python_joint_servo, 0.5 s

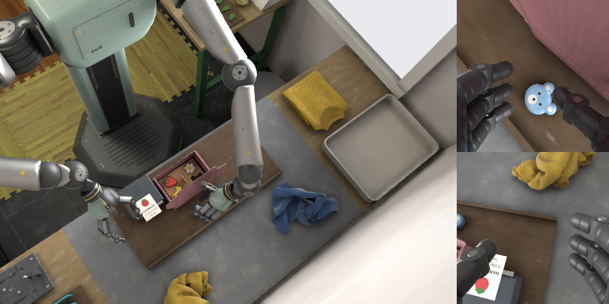R joints 107 68 -138 130 -14 -40 -162, 559 -249 212, 69 19 -70, 26 -96 0, 70, tips 0 -44 145, 23 43 147, 0 43 146, -23 43 147. L joints 76 5 -109 38 -56 41 78, 620 -13 77, -24 -54 -81, -64 71 -28, 38, tips 0 28 145, 23 -27 147, 0 -27 147, -23 -27 147. Torso joints 817. Base. Camera 837 -249 1484, -21 29 -93, 60 79 11
right.servo_j([1.868, 1.186, -2.411, 2.271, -0.251, -0.690, -2.834])
right.gripper.move(0.070)
right.move_thumb(0.000, -0.044, 0.145)
right.move_index(0.023, 0.043, 0.147)
right.move_middle(0.000, 0.043, 0.146)
right.move_ring(-0.023, 0.043, 0.147)
left.servo_j([1.328, 0.089, -1.895, 0.670, -0.973, 0.714, 1.368])
left.gripper.move(0.038)
left.move_thumb(0.000, 0.028, 0.145)
left.move_index(0.023, -0.027, 0.147)
left.move_middle(0.000, -0.027, 0.147)
left.move_ring(-0.023, -0.027, 0.147)
torso.move(0.817)
base.move(0.000, 0.000, 0.000)

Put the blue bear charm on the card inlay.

right.servo_j([1.868, 1.185, -2.410, 2.271, -0.253, -0.690, -2.832])
right.move_thumb(0.000, -0.045, 0.145)
left.servo_j([1.294, 0.030, -2.076, 0.567, -0.778, 0.841, 1.484])
left.move_thumb(0.000, 0.029, 0.145)
left.move_index(0.023, -0.027, 0.146)
